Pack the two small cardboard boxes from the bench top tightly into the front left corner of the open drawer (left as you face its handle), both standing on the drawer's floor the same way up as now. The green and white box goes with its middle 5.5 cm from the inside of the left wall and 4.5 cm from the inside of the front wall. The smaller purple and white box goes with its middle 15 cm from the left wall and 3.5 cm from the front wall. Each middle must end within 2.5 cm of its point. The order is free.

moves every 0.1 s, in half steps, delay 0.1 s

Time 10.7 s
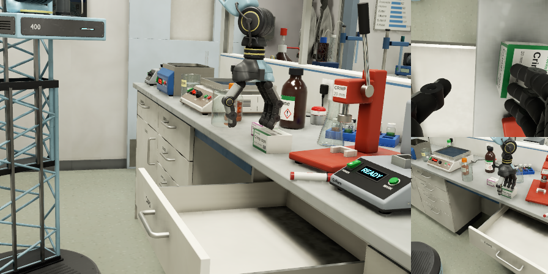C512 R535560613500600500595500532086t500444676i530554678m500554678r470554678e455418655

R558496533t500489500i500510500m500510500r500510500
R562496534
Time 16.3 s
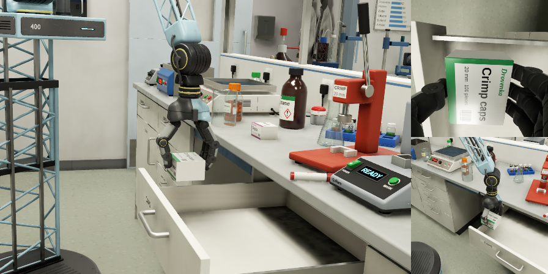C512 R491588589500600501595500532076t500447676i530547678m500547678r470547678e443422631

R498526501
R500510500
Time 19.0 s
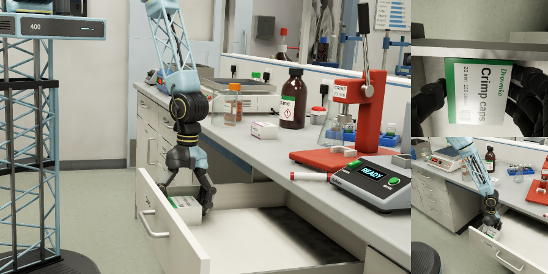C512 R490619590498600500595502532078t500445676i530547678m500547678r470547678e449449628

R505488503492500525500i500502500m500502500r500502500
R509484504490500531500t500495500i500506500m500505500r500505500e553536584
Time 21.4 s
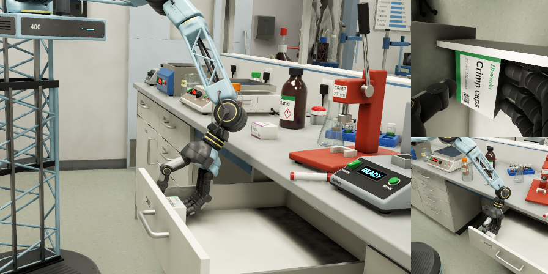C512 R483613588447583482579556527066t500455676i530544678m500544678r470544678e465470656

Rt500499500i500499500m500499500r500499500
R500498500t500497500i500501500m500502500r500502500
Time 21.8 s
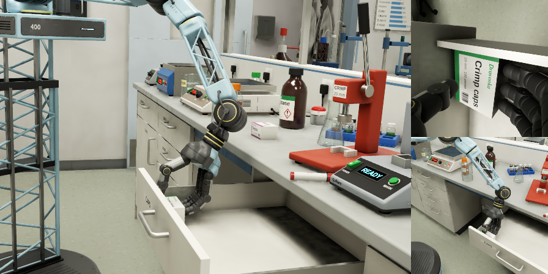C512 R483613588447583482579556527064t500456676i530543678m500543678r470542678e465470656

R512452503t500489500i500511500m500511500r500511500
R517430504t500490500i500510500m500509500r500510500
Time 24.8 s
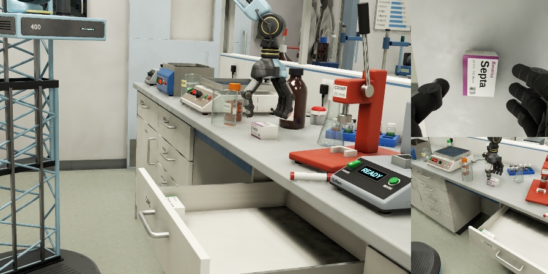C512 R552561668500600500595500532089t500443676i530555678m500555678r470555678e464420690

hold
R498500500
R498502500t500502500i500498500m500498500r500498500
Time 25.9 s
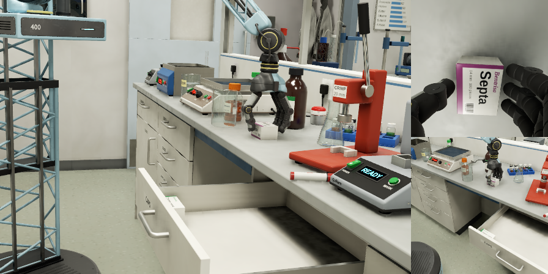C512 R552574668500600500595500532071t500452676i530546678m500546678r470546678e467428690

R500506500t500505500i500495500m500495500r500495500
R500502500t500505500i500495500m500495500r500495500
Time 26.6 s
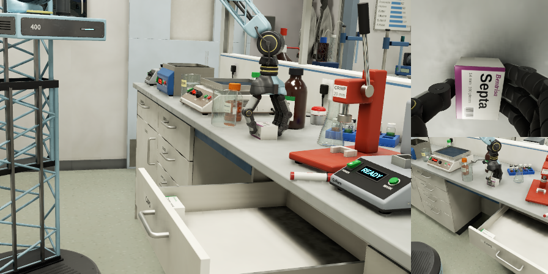C512 R552575668500600500595500532058t500457676i530538678m500538678r470538678e467430690

Rt500509498i500498499m500498499r500498499
Rt500509498i500497499m500497499
Ri500496499m500496499r500496499
Rt500508499
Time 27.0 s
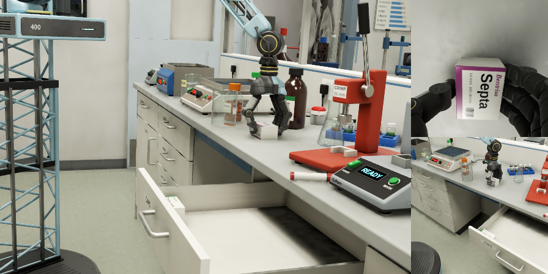C512 R552575668500600500595500532056t500459676i530538678m500538678r470539678e467430690

Rm500495500
R500496500i500496500
R500486500
R499474498
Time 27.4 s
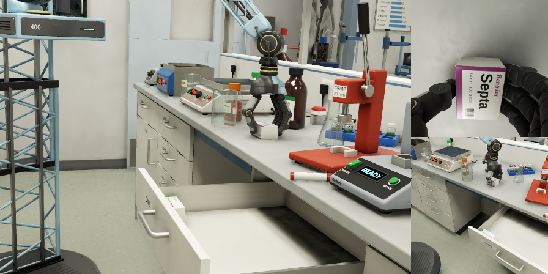C512 R552575668500600500595500532056t500459676i530539678m500538678r470539678e467430690

R491454485
R483442469
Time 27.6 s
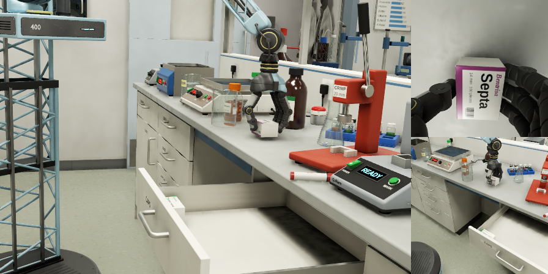C512 R552572667500600500595500532056t500459676i530539678m500538678r470539678e467428690

R469448443
R458466419
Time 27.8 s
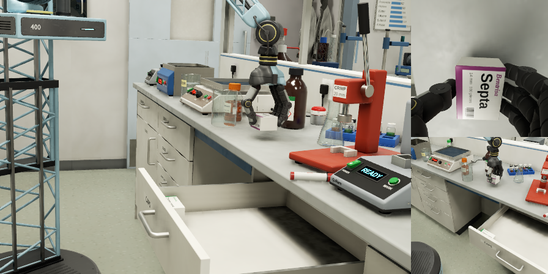C512 R550565664500600500595500532056t500459676i530538678m500538678r470539678e465423689

R452484405
R450494403
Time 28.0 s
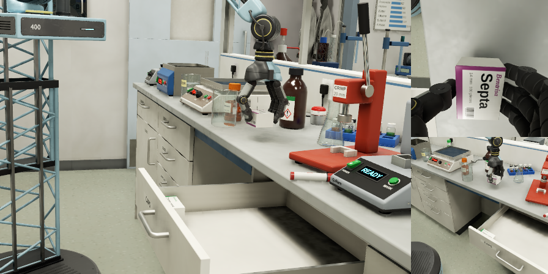C512 R545563654500600500595500532056t500459676i530538678m500538678r470539678e463418684

R448498402e483484446
R448500402
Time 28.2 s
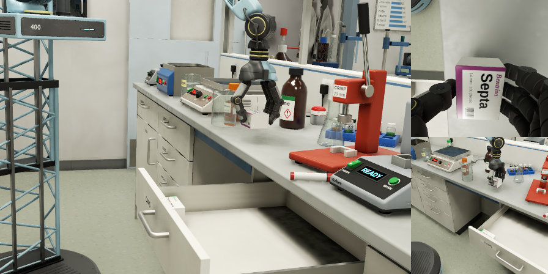C512 R540562644500600500595500532056t500459676i530538678m500538678r470539678e460415678

R450500403
R448498402
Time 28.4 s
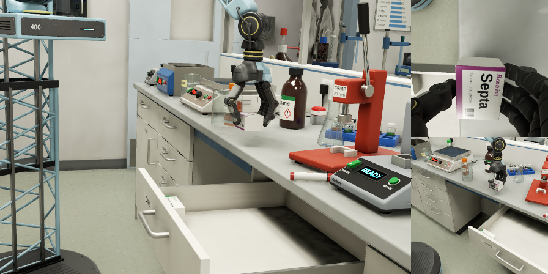C512 R534563634500600500595500532056t500459676i530538678m500538678r470539678e459414672

R449498400
R448498402
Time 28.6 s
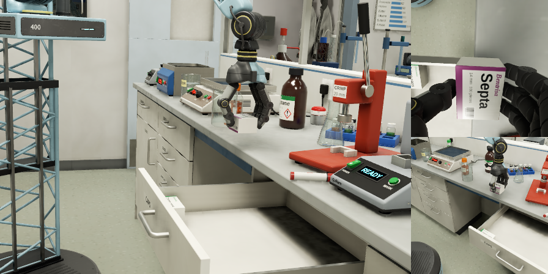C512 R529562624500600500595500532056t500459676i530538678m500538678r470539678e456413666

R448500402
R450500403
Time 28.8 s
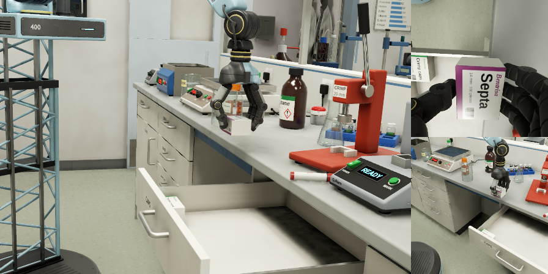C512 R524562614500600500595500532056t500459676i530538678m500538678r470539678e454412659

R450500403e478502447
R450500403
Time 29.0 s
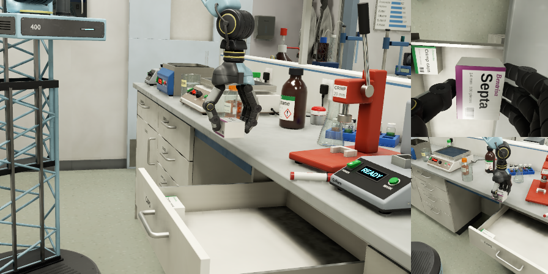C512 R519563604500600500595500532056t500459676i530538678m500538678r470539678e451412653

R448500402
R448506402
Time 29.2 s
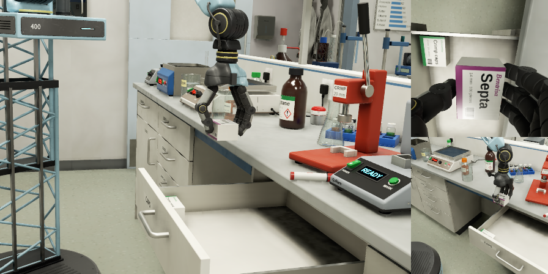C512 R514563594500600500595500532056t500459676i530538678m500538678r470539678e449413647

R450516405
R453532410
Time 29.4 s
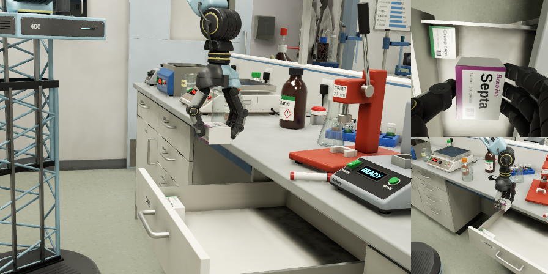C512 R508564584500600500595500532056t500459676i530538678m500538678r470539678e446414641

R457554423
R463574435498502500500
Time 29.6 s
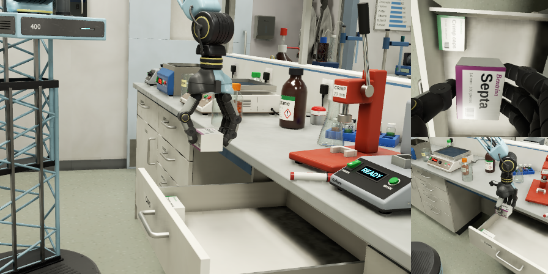C512 R503567575500600500595500532056t500459676i530538678m500538678r470539678e443417634

R472590454
R481598468e506578468
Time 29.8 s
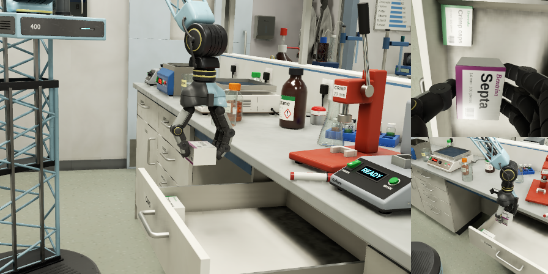C512 R500576569500600500595500532056t500459676i530538678m500538678r470539678e442423629

R489596485e513578481
R493588494
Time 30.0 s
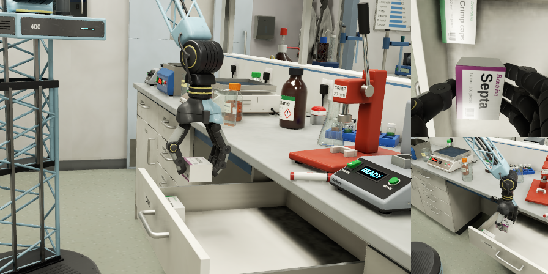C512 R498586566500600500595500532056t500459676i530538678m500538678r470539678e443431625

R496572499
R498558501
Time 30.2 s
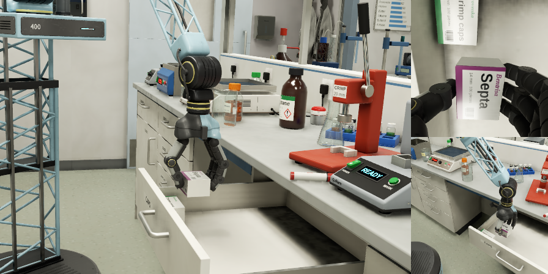C512 R498595566500600500595500532056t500459676i530538678m500538678r470539678e444439623

R498540500
R500524500
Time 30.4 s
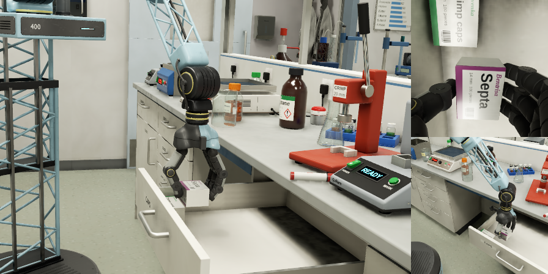C512 R497601566500600500595500532056t500459676i530538678m500538678r470539678e444444622

R500510500
hold
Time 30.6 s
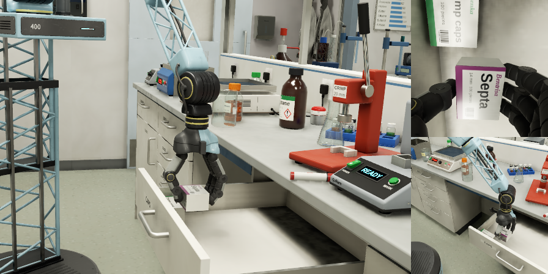C512 R497603566500600500595500532056t500459676i530538678m500538678r470539678e445447622

hold
hold
hold
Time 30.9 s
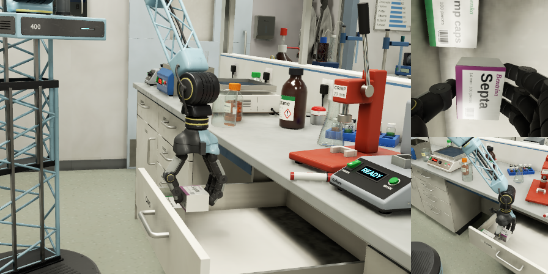C512 R497603566500600499595500532056t500459676i530538678m500538678r470539678e445447622

R500510500
R500522500
R500544500
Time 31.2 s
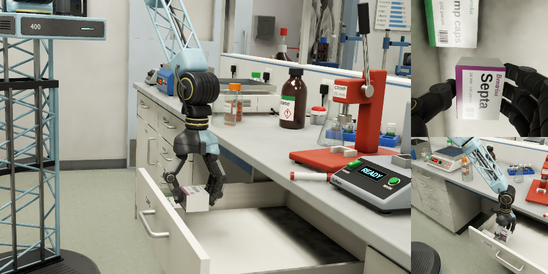C512 R497604566500600499595500532056t500459676i530538678m500538678r470539678e445448622

R500558500500498500500
R498566501
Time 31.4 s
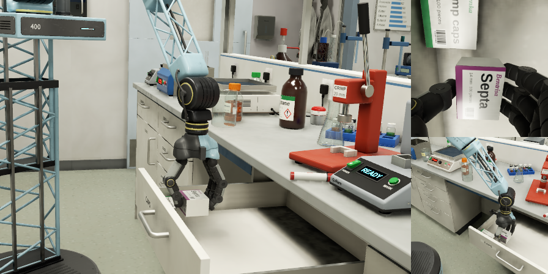C512 R498608565500600499595500532056t500459676i530538678m500538678r470539678e445451622

R500556500
R500540500
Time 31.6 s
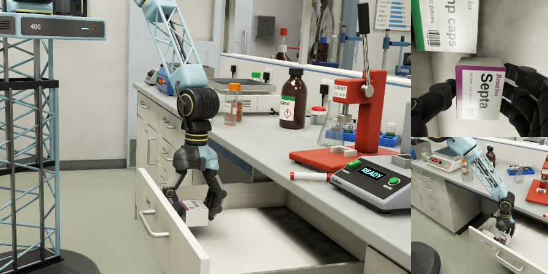C512 R497615566500600500595500532056t500459676i530538678m500538678r470539678e445458621

R500524500
R500516500
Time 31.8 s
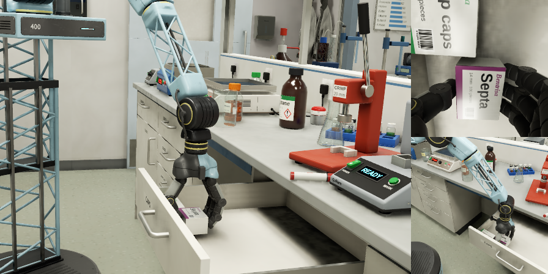C512 R497619566500600500595500532056t500459676i530538678m500538678r470539678e445463621

R500510500
R500506500
